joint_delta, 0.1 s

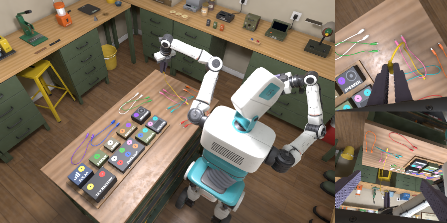R joints 85 20 -33 94 111 -97 -17, 382 21 381, -15 78 -61, -98 -19 0, 128. L joints 123 7 67 90 64 97 -41, 252 618 312, 8 18 -98, 91 -42 0, 11. Torso joints 358. Base. Camera -711 -70 1325, 53 35 -77, 57 -82 1

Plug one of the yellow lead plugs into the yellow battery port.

L528529474460532461511489
